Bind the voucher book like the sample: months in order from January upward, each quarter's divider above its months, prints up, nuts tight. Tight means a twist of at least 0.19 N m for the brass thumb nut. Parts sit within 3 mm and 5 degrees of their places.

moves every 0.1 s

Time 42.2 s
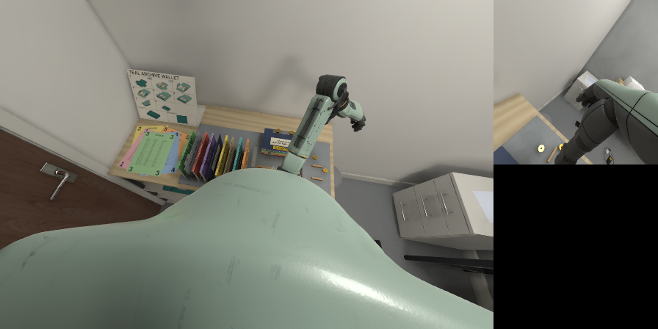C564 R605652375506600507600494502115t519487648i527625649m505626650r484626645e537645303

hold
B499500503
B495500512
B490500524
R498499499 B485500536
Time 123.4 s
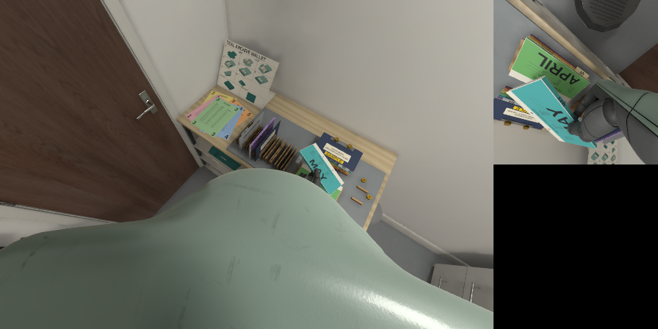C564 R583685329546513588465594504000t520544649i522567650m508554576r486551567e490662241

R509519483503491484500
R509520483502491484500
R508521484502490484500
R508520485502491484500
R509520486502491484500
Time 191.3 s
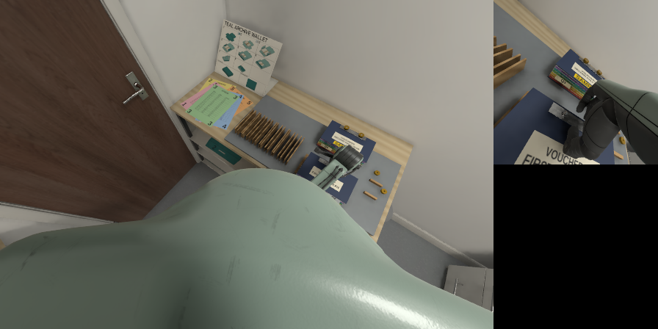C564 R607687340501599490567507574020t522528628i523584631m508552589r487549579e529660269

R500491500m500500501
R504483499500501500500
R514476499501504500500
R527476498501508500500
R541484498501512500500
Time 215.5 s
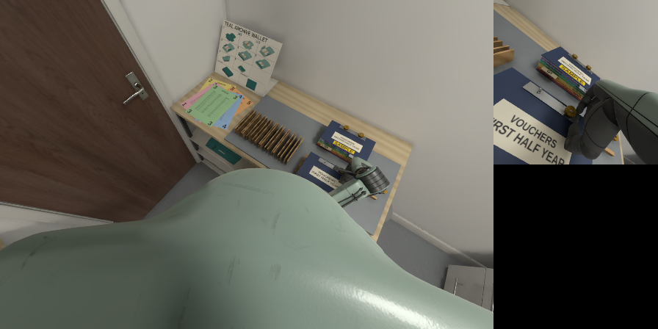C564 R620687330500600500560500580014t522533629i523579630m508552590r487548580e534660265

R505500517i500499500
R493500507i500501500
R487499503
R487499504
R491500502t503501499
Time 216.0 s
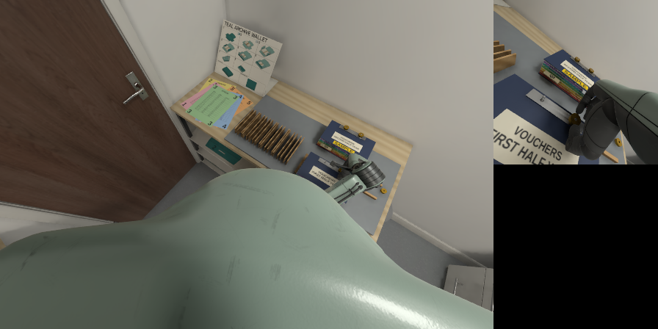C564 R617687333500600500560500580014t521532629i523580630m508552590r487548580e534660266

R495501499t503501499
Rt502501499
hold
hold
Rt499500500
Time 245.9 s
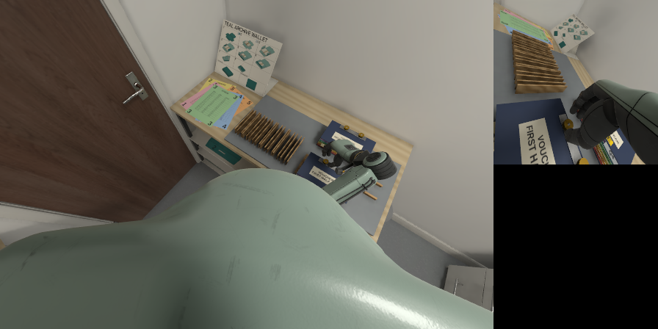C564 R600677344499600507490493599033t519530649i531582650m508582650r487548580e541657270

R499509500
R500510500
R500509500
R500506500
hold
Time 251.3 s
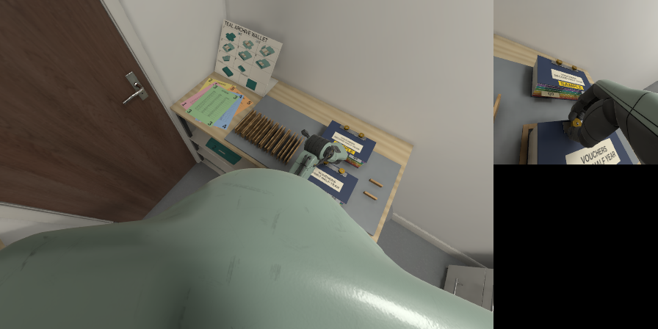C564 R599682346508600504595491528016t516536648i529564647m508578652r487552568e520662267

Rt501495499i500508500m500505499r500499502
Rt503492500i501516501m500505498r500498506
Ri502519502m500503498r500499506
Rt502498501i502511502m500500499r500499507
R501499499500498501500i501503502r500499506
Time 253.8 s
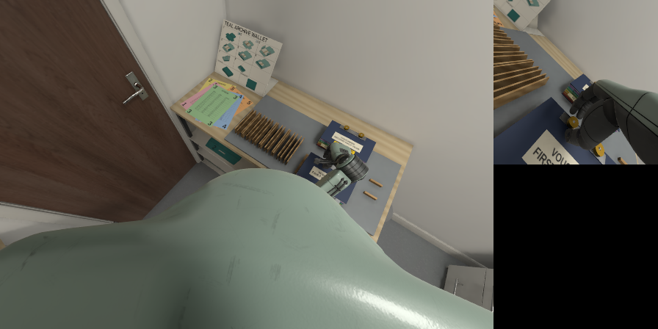C564 R599682344503600507537493593032t520530649i531581650m509582650r487548579e526661264

R500500500500481501500
R500499499500482501500
R500500499500482500500
R500500500500482500500
R500500500500482501500
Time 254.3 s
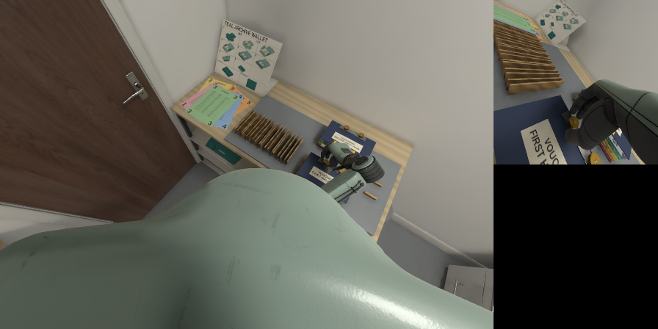C564 R599682344500600507502493600032t520530649i531581650m509582650r487548579e534659268

R501500500500483501500
R501499500500489500500
hold
R499500500
hold
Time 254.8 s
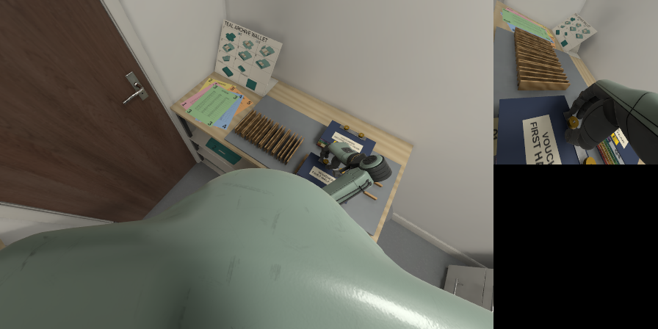C564 R599682344499600507489493599032t520530649i531581650m509582650r487548579e539657270

hold
hold
R500501501t500503500i500496500m500496500
R500502501500499501500t500504500i500494500m500495500
Rt500504500i500494500m500494500
R500501500500500500500t500504500i500494500m500494500
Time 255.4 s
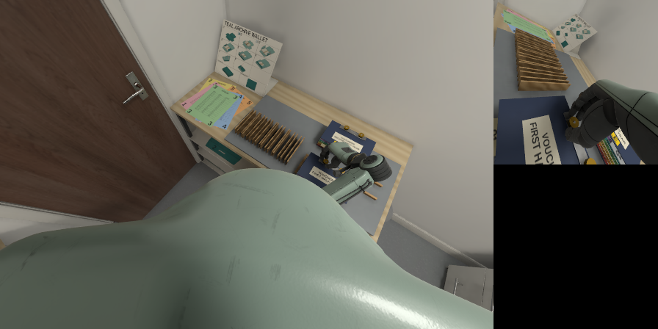C564 R599682344498600507488492599023t520534649i531576650m509576650r487548579e540657270

R500501500t500504500i500494500m500494500
Rt500499500i500493500m500494500
R500502500500503500500i500493500m500499500
R500502500500505500500t500502500i500497499m499498499
R500502499499506500500t501516496i498493497m499493496r500500499
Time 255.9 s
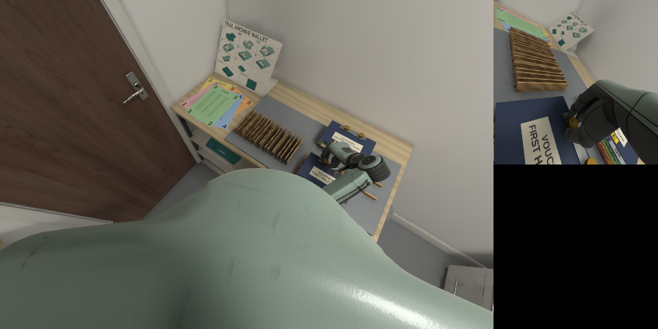C564 R600682345499600508493492599019t520533649i531571651m508572650r487548579e539658269

R500502499499507500500t502528491i497488495m499487494r500500496
R500502500500507500500t504536486i497483493m499483492
R501501500500507499500t505534487r500500496
R500501500499512499500m499483492r500500497
R500501500499517500500r500500497
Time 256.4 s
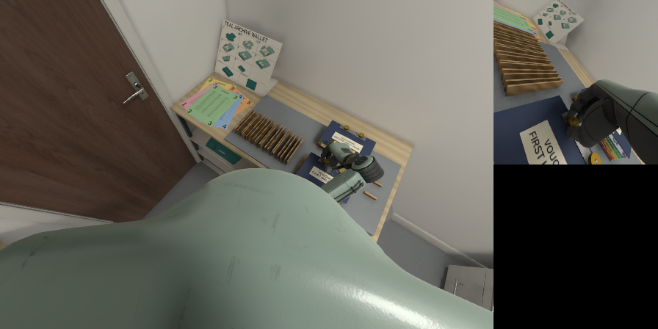C564 R599682344500600507508493599015t517536648i532569650m508571650r487549574e534659268

R500501500500519500500r500501497
R501501500500519499500
R501501500500519499500t510533487i495485494r500501497
R502501500500520500500
R502501500500520500500t511533487r500501497
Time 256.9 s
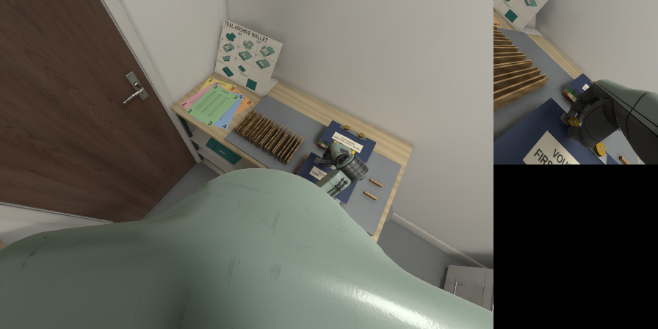C564 R600682344502600507545493589015t516537648i531569650m508571650r487550569e526661265

R502501500499520499500
R501501500499519499500
R502501500500519500500t510533487i496483493r500501499
R502501500500520500500
R502501499500520499500
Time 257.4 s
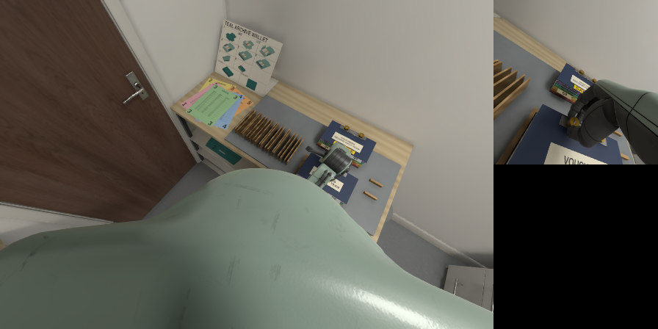C564 R600682345505600505573493568014t517537648i531569650m508572650r487551567e522662264

R502501499500520499500
R502501499499520500500
R503501498499520500500t510533487i497485494m498481491
R503501498499520500500
R503501497499520500500t512534487i497487495m498478489
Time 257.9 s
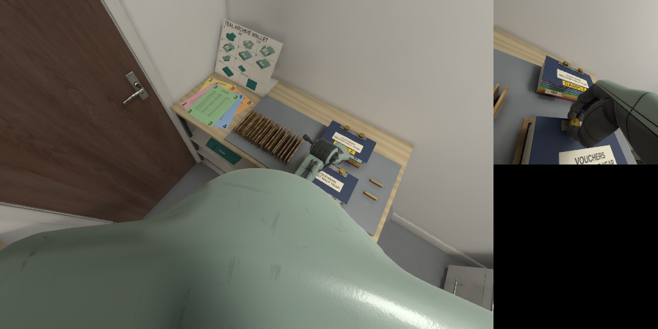C564 R600682345507600503592492538015t516537648i531566649m509575652r487551567e520662265

R503501496499520500500
R503501496499514500500
Rm496475487
hold
hold
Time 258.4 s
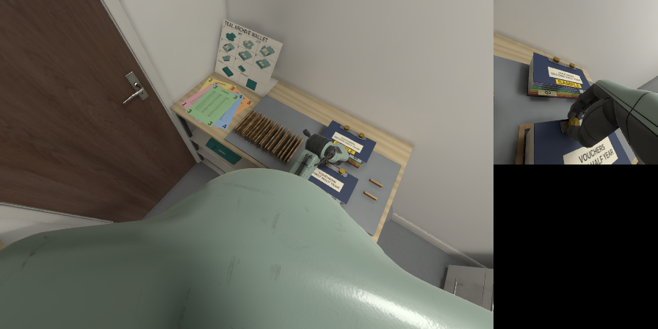C564 R600682345508600502596492525015t518536648i531567649m513575652r487551567e520662268

Rt512534487i497488495
R500500500500500500500
hold
R501500499
Rt512534487m493475487
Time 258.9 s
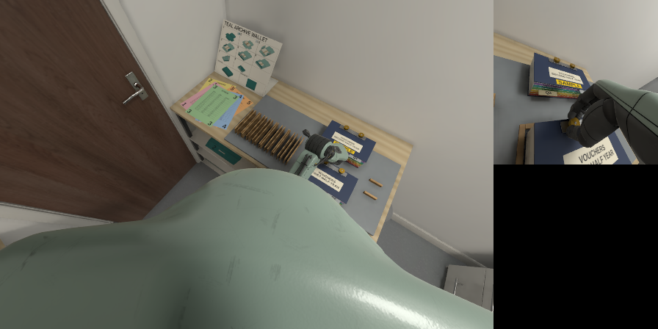C564 R599682345508600503596492526015t519536648i531567649m513575651r487551567e520662268

R500500500500500500500
Rt504533487i498488494m497478489
Ri499496498
hold
R503500496
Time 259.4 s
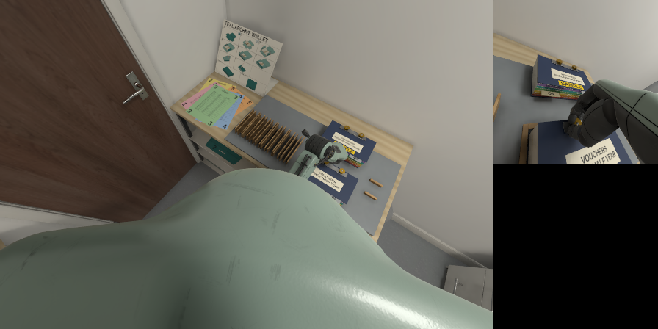C564 R599682346508600503596491528008t516539648i528556644m508577652r487551567e520662268

hold
Rt506527490m499480491
Rt502511497i500499500m500492497
Rt501500500i500501500m500501500
Rt500499500
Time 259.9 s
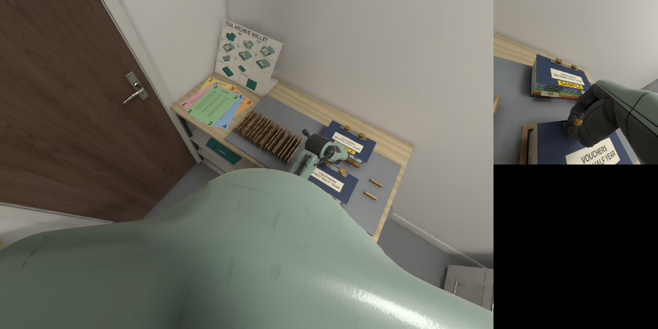C564 R599682346508600503596492527010t517537648i528555644m508578653r487551567e520662268

Ri500502500m500501500
Rt500500499i500503501m500501500
Rt500499500i500505502m500503500
Rt501495500i501514503m500505499r500499502
Rt502492500i502519504m500505498r500499506
R503501496t502494501i502529506m500502498r500497508
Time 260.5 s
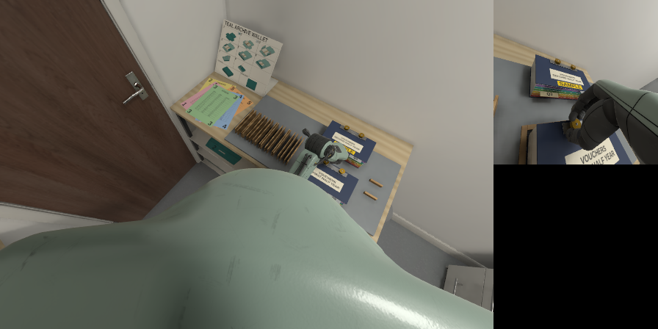C564 R600682345508600503596491526026t518530648i529568646m508583651r487550571e520662268

Rt502498501i502531506r500498508
Rt501501501i501516503r500499506
Ri501499501m500499500r500500504
R500500499499497501500t501503500i500492500
R502500497499492501500
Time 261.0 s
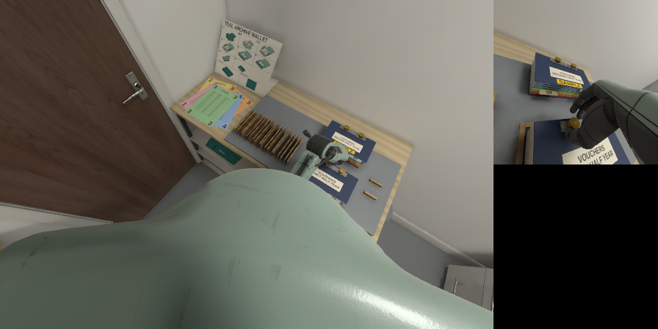C564 R600682345507600502595493530033t519531649i531583650m508582650r487548579e521662268

R503499497500493500500
Rt500500499
Rt500499500
hold
R500500500500499500500
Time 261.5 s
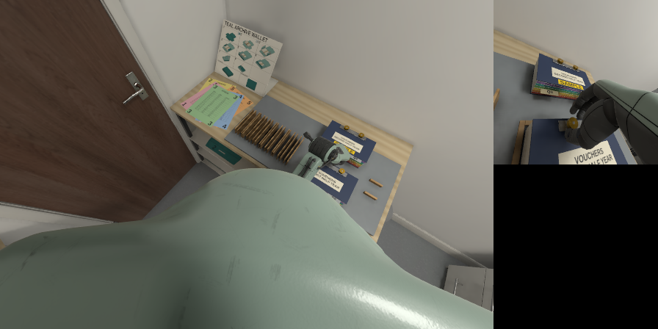C564 R600682344507600502594493534032t520530649i531582650m508582650r487548579e520662267

R499501500500493500500
R498501500500486500500
R498500499500483500500
R499500499500483500500
R500500500500483500500
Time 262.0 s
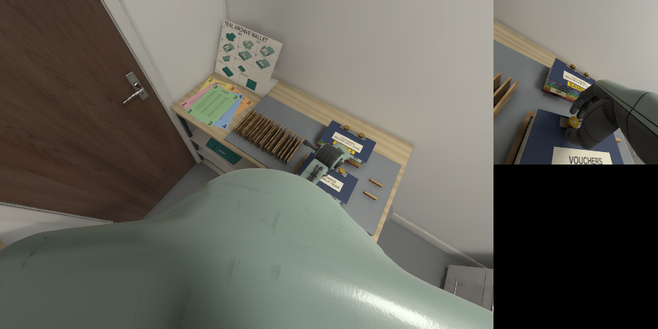C564 R599682344506600504581493558032t520530649i531582650m508582650r487548579e520663264

R500500500501483500500
R500500499501483501500
R500500499500483501500
R500500500500483500500
R500500500500483500500
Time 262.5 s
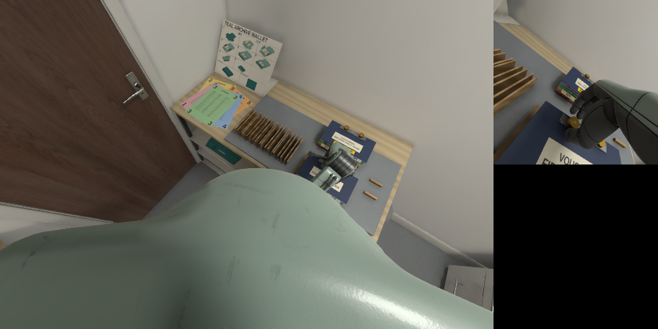C564 R599682344504600506558493581032t520531649i531582650m508582650r487548579e522662263

R500500499500484500500
R500500499500484500500
R500500500500483501500
R501500500500483501500
R501500500501483500500
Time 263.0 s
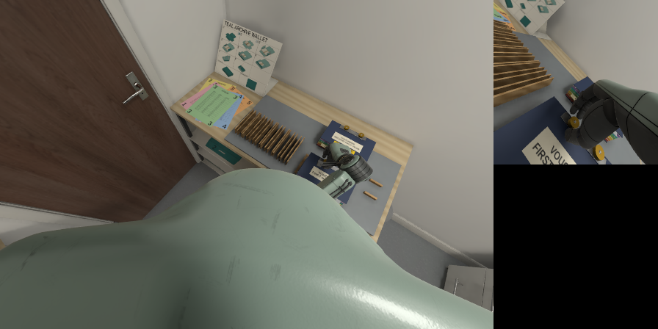C564 R599682344502600507529493596032t520531649i531582650m508582650r487548579e528661265

R500500499501484500500
R500500499500484501500
R500500500500484501500
R500500500500489500500
Rt499500500
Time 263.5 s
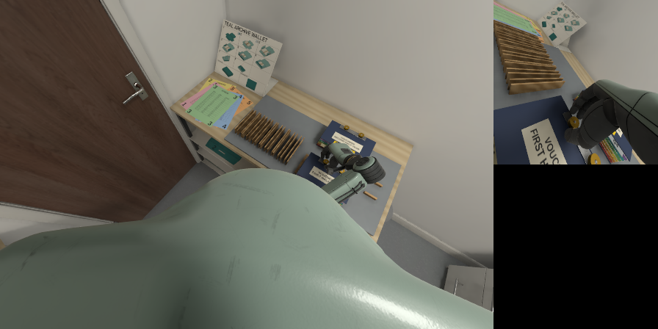C564 R599682344500600508503492600032t520531649i531582650m508582650r487548579e534659267

hold
R500500500500500500500
hold
hold
R501500501
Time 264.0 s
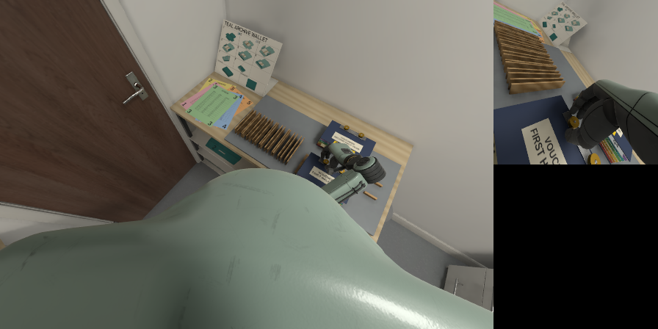C564 R599682344500600508503492600032t519531649i531582650m508582650r487548579e535659268

R501501502499499500500
R501501502
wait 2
R500501500
Rt500502500i500498500m500498500
Rt500505500i500495500m500494500
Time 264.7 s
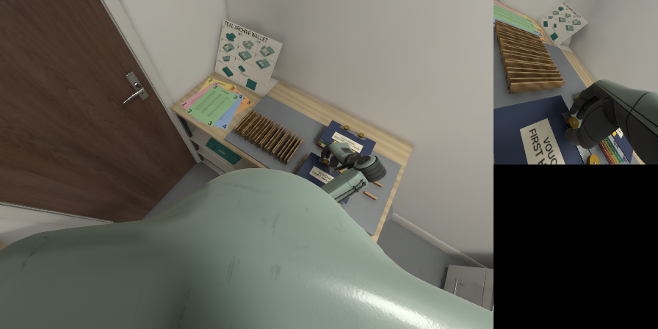C564 R600682344500600507502493600031t519531649i531581650m508581650r487548579e536659268

Rt500506500i500495500
Rt500506500i500494500m500494500
Rt500501500i500494500m500494500
Ri500494500m500494500
Ri500494499m500494499
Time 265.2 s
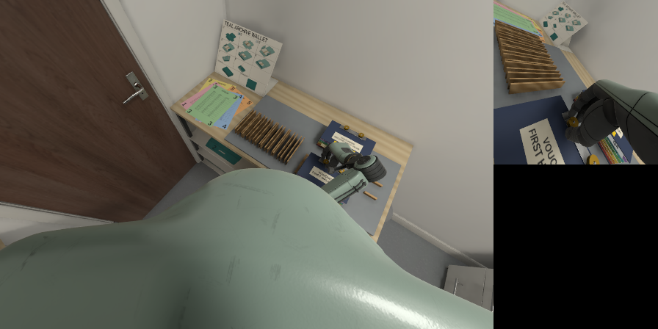C564 R600682344500600507502493600020t519533649i531573651m508572651r487548579e536659268

Ri500493499m500499499
Rt500508498i500497499m500497498
Rt502521494i498492497m500491496r500500498
Rt503532489i497487495m499485494r500500496
Rt504536486i497483493m499483492
Rr500500496
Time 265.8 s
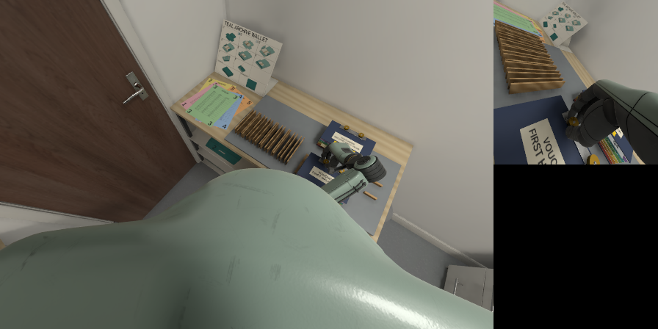C564 R600682344500600507502493600015t520536649i531570650m508570650r487548575e536659268

Rr500500497
Rt503534487r500500497
Ri496484494r500501497
hold
R500501500500505500500r500501497
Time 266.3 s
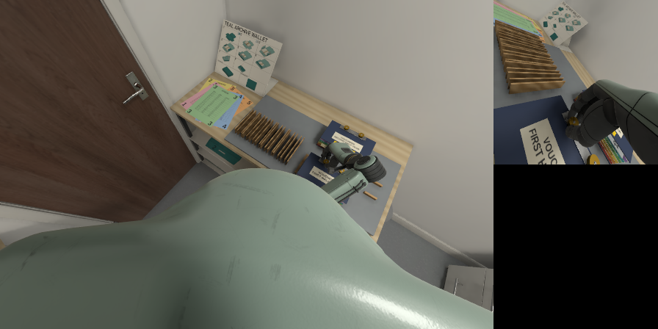C564 R600682344500600507503493600015t520536649i531570650m508570650r487549571e536659268

R500501500500512500500
R500501500500517500500r500501498
R500501500500518500500
R501501500500518500500r500502498
R501501500500519500500
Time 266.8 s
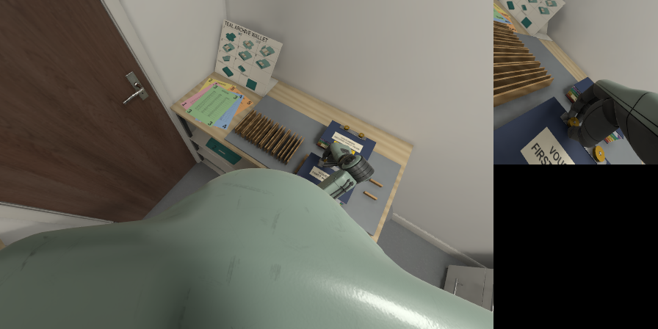C564 R600682344501600507534493594015t515537648i531569649m508571650r487551568e529661266

R501500500500519499500
R502500499500519499500t510534487i497486494m499481490
R503500499500519500500
R502500499499519500500t513534487
R502500499499519499500
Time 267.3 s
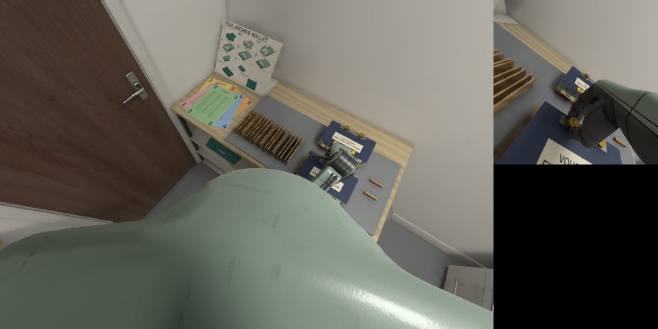C564 R600682344504600505564493577014t513537648i531568649m511572650r487552567e523662264

R502500499500519499500t515534487m496479490
R502500499500515500500
R502500499500510500500
R502500499500507500500t516535487
R501500499500507500500
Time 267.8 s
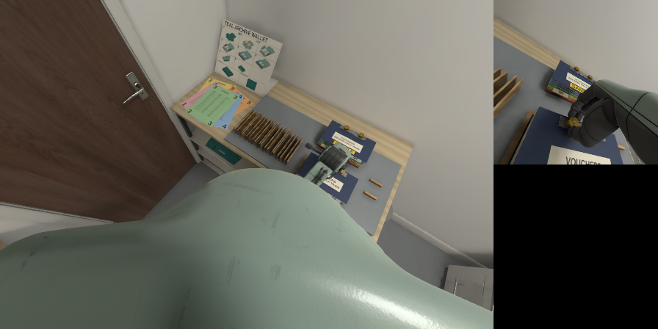C564 R600682344505600505579493562015t516536648i531569649m512572650r487552567e521662264

R501500499500507500500
R501500500500507500500
R501500500500511500500t515535486m495479489
R501500500500516500500
R501500499499514500500t516536486
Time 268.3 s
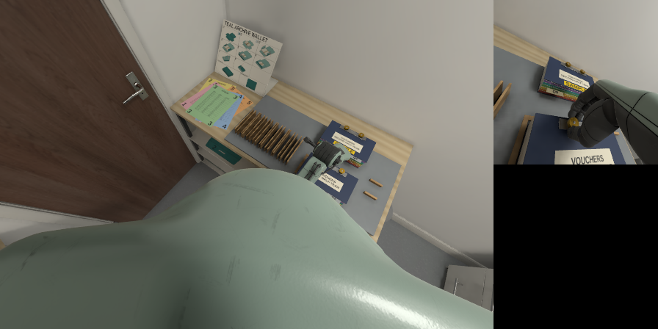C564 R600682344506600504589493545016t516536648i531569649m511573651r487552567e520662265

R501501499499510500500
R501501499500508500500t517536486i497486495m495476488
R501501498500508500500
R500500500500500500500t518536485i497487495m495475486
hold
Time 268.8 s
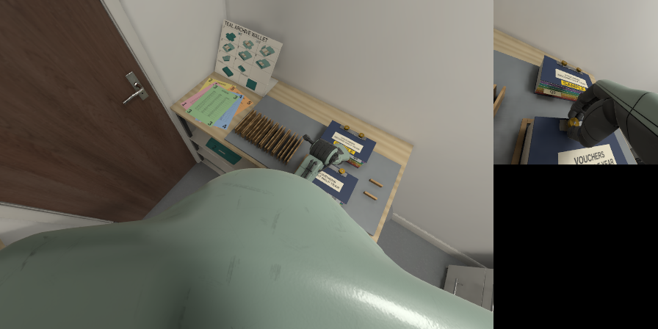C564 R600682344507600504591492541017t517536648i530569649m510574652r487552567e520662265

hold
Rt518536485
hold
Rt514532489i498488496m496478489
Rt507515496i499494498m498489495
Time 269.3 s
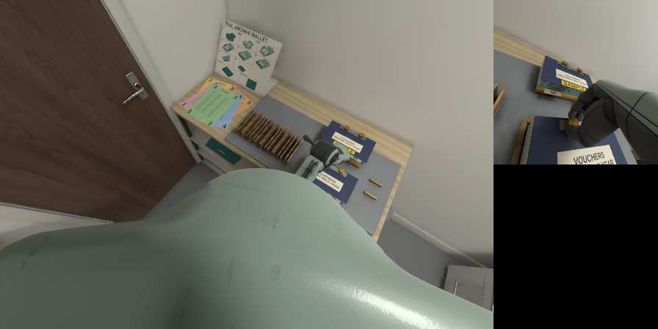C564 R600682345507600504591492541017t519535649i530569650m510574652r487552567e520662265

Rt499500500i500500499m501500500
R501500499t495499500i500501500m501501500
Rt494499500i500501500
Rt496499499i500501500m500502500
Rt497499499i500502500m500503500
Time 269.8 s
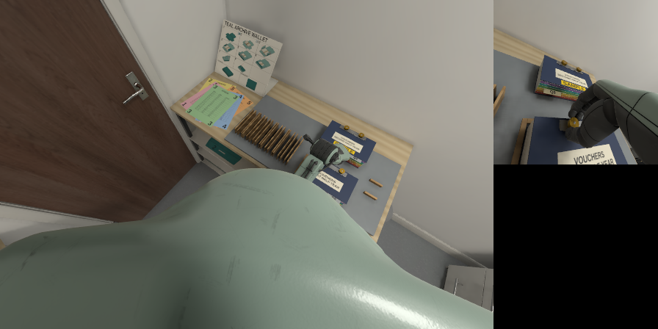C564 R600682344507600504591492540022t519532649i531571650m511576652r487552567e520662266

Rt498496499i500507500m500506499r500499502
Rt500494500i500512500m499508499r500498506
Rt501496500i500508500m498505499
Rt502500500m498502499r500499507
Rt501503500r500499506
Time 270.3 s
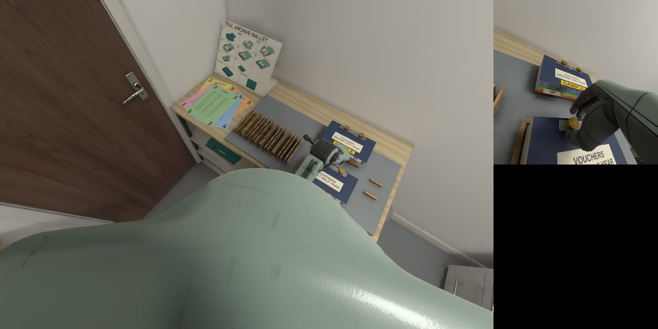C564 R600682344507600504591492540035t519528648i531582650m509583650r487550575e520662266

Rm499499499r500499506
R500500500500495500500
R500499500499490500500
R500499500499491500500
hold
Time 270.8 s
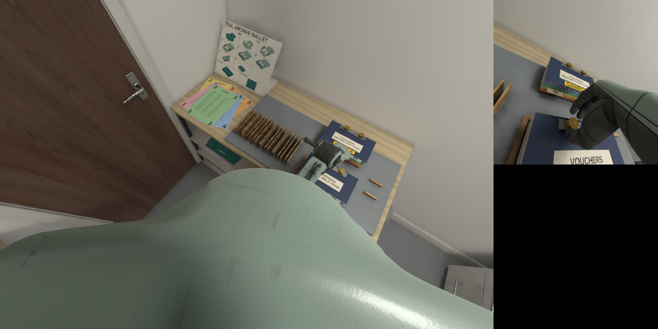C564 R600682345506600503586493550032t519531648i531582650m508582649r487549579e520662265

hold
R500491500t500499500i500501500m500501500
R501482499500498501500
R504480497500493501500
R507483495500487500500
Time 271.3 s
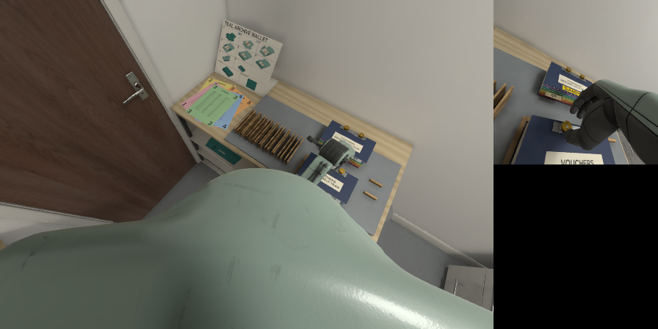C564 R601675344506600504582493556034t519530648i531582650m508583649r487549579e523662267

R508489494500484500500
R508494494500483500500
R508496494500483500500
R508498493500483500500
R508499493500483501500
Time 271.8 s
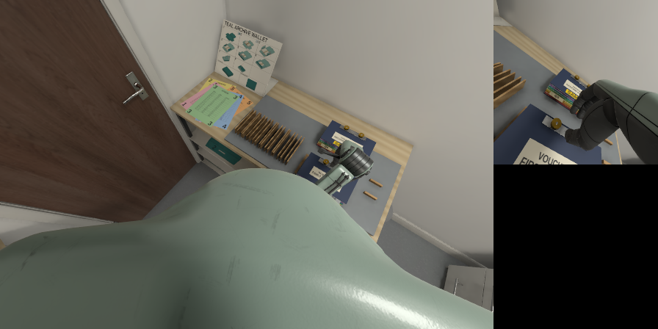C564 R605672340504600505560493580034t519530648i531583650m508583649r487549579e528661266

R508500493500483501500
R509500493500483500500
R508501493500483500500
R508501494500483500500
R508501494500482501500
